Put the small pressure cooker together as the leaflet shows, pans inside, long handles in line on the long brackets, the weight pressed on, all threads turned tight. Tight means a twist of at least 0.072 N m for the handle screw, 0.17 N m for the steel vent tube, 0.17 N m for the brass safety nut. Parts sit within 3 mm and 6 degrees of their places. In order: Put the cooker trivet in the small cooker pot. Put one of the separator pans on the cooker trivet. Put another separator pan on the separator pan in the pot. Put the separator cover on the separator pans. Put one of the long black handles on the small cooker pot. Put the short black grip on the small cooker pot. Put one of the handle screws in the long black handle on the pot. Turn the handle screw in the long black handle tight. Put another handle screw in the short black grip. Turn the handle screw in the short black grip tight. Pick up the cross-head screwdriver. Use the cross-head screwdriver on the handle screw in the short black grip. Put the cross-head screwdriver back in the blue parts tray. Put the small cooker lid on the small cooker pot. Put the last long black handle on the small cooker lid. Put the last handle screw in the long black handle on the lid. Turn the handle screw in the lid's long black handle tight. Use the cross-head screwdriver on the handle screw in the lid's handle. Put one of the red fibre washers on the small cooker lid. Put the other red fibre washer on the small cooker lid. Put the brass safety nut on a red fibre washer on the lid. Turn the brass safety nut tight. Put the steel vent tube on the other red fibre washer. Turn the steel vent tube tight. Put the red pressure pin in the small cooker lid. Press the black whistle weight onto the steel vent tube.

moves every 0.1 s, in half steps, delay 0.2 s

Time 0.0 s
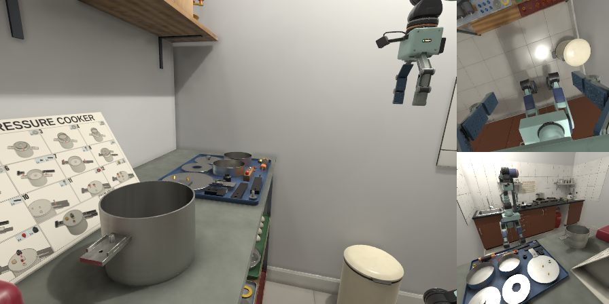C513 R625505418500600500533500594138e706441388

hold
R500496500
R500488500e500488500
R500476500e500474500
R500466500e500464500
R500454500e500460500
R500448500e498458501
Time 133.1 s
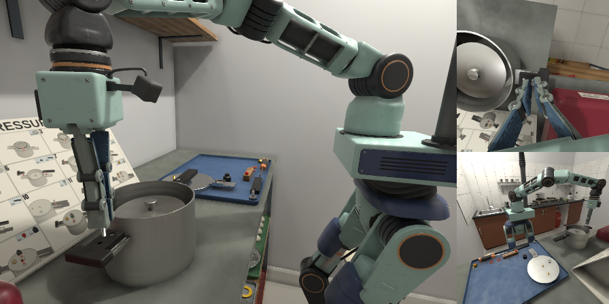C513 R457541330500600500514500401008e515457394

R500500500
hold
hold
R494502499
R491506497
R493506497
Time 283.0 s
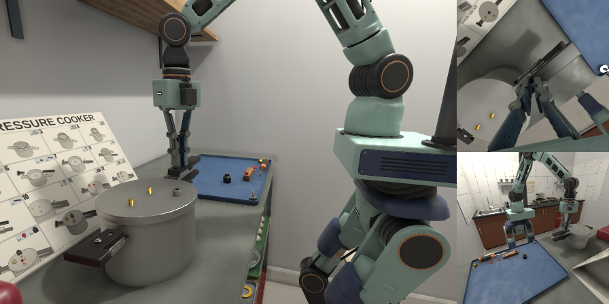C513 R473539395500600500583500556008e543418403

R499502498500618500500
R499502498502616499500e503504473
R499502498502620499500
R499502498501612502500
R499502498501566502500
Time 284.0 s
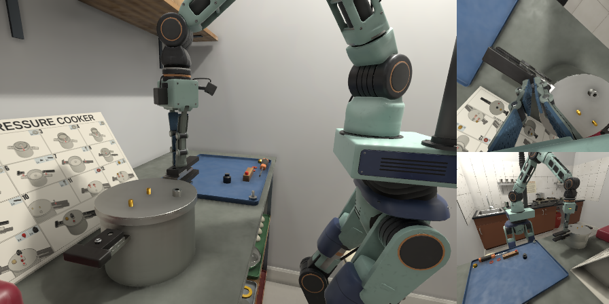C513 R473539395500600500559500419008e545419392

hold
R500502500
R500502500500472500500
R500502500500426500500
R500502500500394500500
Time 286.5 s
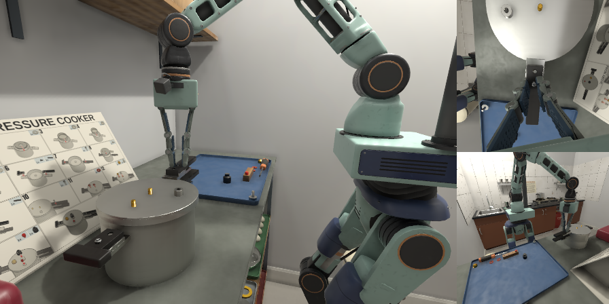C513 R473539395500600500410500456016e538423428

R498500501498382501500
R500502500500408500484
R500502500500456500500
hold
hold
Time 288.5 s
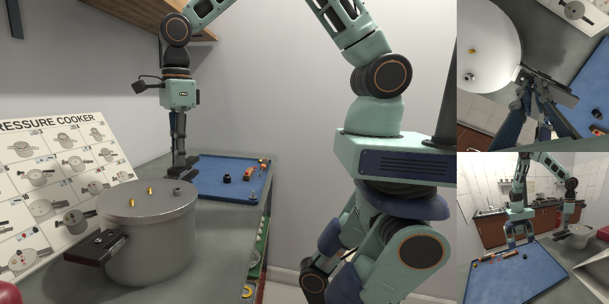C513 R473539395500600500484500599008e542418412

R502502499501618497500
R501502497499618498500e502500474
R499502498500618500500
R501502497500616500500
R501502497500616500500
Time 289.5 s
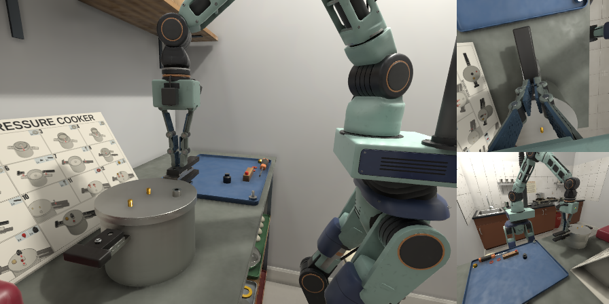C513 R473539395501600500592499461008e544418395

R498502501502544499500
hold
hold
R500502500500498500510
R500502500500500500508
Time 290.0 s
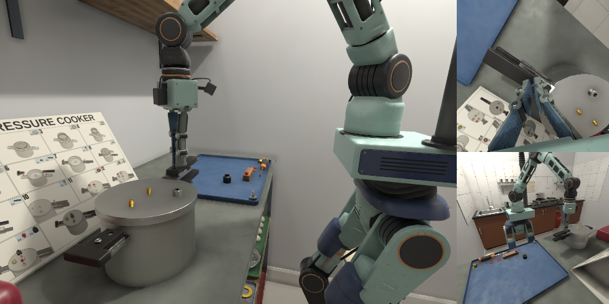C513 R473539395500600500559500419008e544419391

R500502500500500500500
R500502500
R500502500500490500500
R500502500500448500500
R500502500500404500500
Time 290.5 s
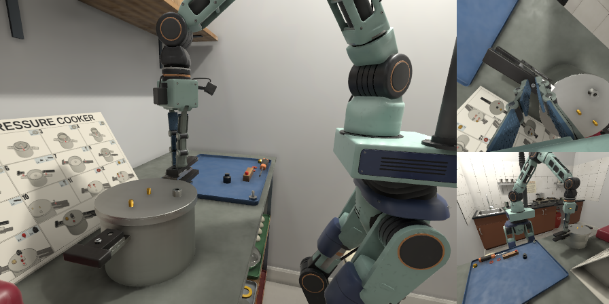C513 R473539395500600500561500421015e545419391

R499502503500384500500
R499502503500380500500
R501500502500382500500
R500500500500382500500
R498500501500384500500
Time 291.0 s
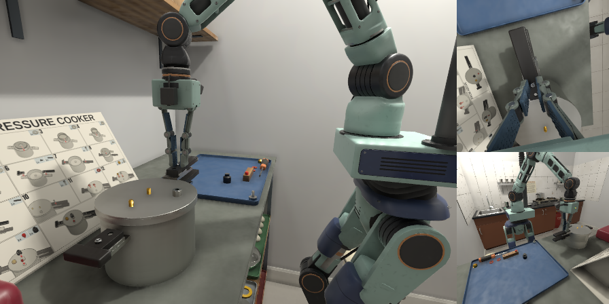C513 R473539395500600500599500511016e544418399

R497500499499382498500
R499500498499382498500
R500500500500382500500
R500500500498380501500
R498500501498382501500
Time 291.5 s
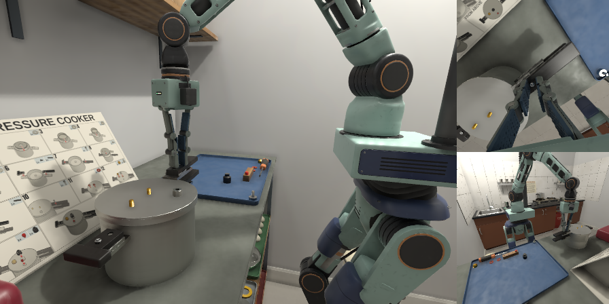C513 R473539395500600500543500590016e542418408

R498500501500384500500e491508540
R500500500500384500500
R498500501500384500500
R500500500500384500500
R499500498500382500500
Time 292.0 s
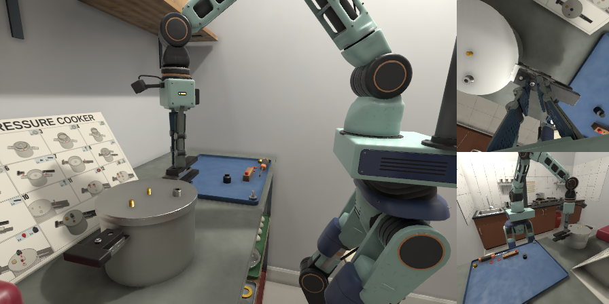C513 R473539395500600500429500571016e540419418

R498500501500382500500
R498500501498384501500
R500502500498384501500
R500502500500380500500
R500502500500380500500
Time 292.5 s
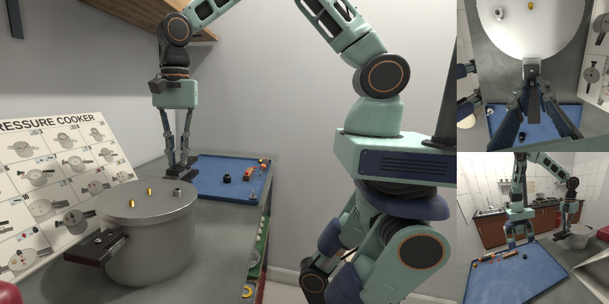C513 R472539395500600500403500478016e539423428

R498502501500382500500
R500502500498392501484
R499502498498432501500
R500502500500476500500
hold
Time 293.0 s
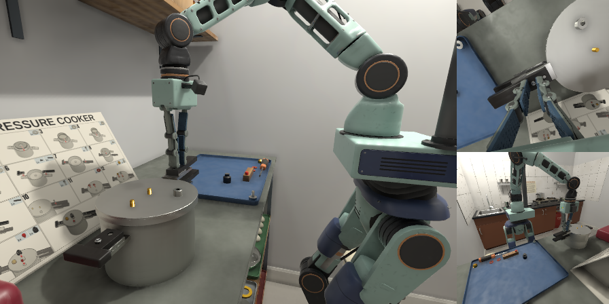C513 R472539395500600500474500403009e536427436

R500500500500508500500
R500500500500548500500
R500500500500592500500
R500500500502610499500
R500500500502612499500
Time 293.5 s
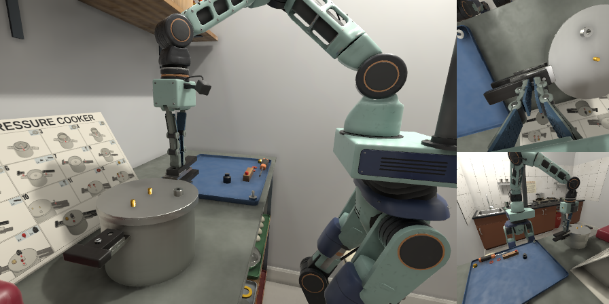C513 R472539395500600500443500418008e537425433

R500500500500612500500
R502500499500612500500
R500500500502610499500
R500500500501612497500
R500500500500612500500
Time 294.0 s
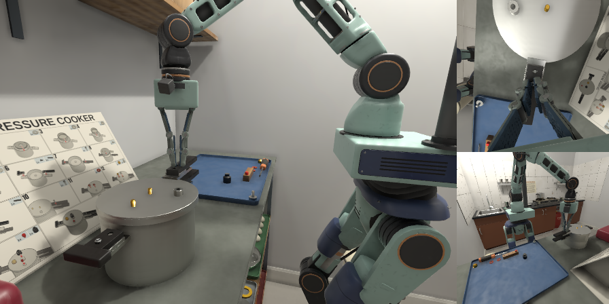C513 R472539395500600500400500500008e539421423

R499500498500612500500
R499500498502612499500
R500500500502612499500e503496473
R500500500500612500500
R500500500500612500500
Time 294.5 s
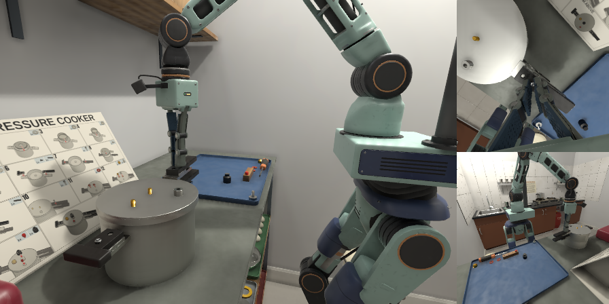C513 R472539395500600500452500588008e541419414

R500500500500612500500
R500500500500612500500
R501500502500612500500
R501500502500610500500
R503500501500610500500
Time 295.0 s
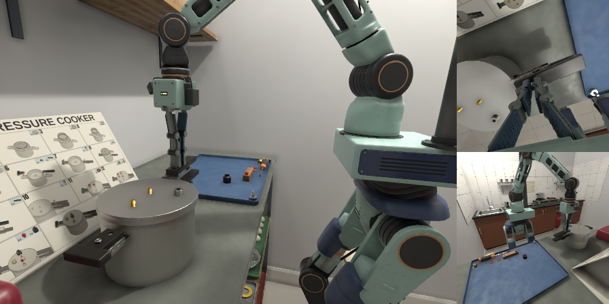C513 R472539395500600500555500584008e542418406

R503500501500614500500
R500500500500612500500
R500500500500614500500
R500500500500612500500
R502500499502612499500
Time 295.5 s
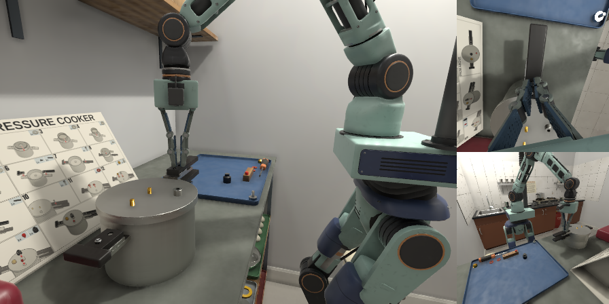C513 R473539395500600500600500493008e544418398

R502500499502602499500
R500500500500596500500
R500500500500592500500
R500500500500586500500
R500500500501552502500
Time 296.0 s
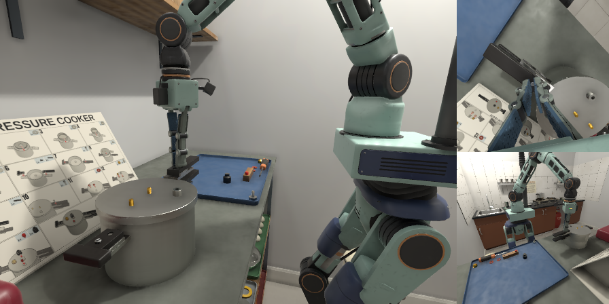C513 R473539395500600500541499409008e545420389

R500500500500518500500
hold
R500500500500500500500
hold
R500500500500498500510
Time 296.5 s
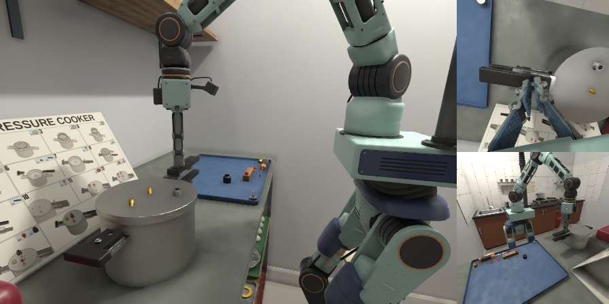C513 R473539395500600500518499402008e545420387

R500500500500500500508
hold
hold
hold
hold
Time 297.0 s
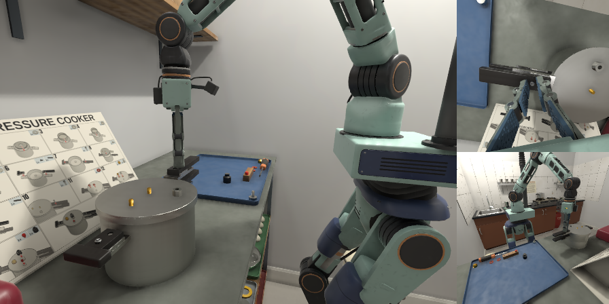C513 R473539395500600500518500402018e545420387

R500502500
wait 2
R500490500
R503478505502494499515
R515472526502470496500
R531476549503446493500
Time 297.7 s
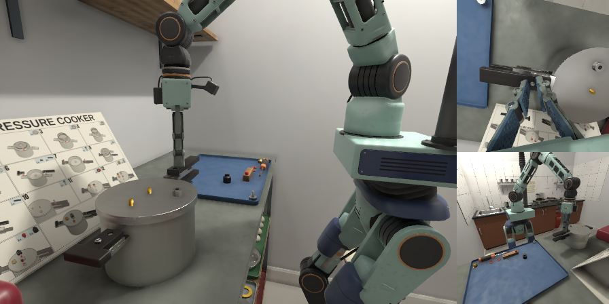C513 R473537395500600500519500402016e546419388

R540486568503430493500
R546496573504424492500
R547500575506422491500
R547502575509420492500
R544504574508422494500
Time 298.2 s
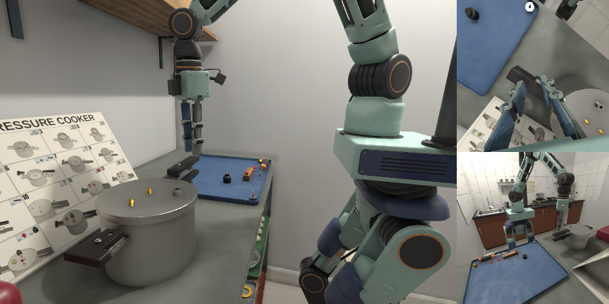C513 R483533411505600505570500428031e551413398

R544508574509420496500
R544514574510420498500
R546518573510420498500
R544520574512422499500
R545524576511420502500
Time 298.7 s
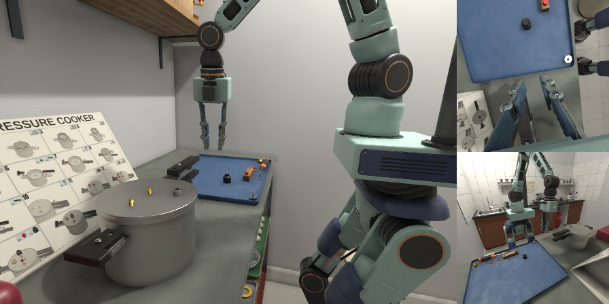C513 R495536431500599516600500496031e559407407

R544524574509420503500
R543522572508424504500
R538518561508434504500
R535516554506442505500
R530516547505446504500
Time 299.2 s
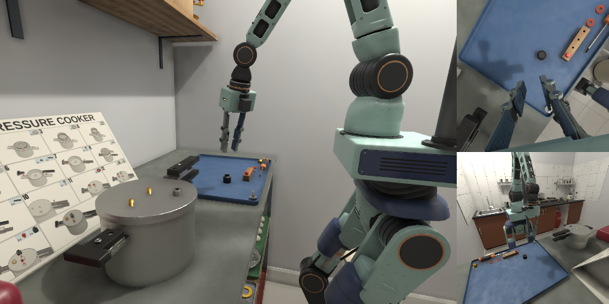C513 R508543452482597518573501569031e567404418

R525514543503454505500
R521512537502462503500e523502557
R521510534502466503500e525504553
R520510532501466504500e532508560
R521510534501464504500
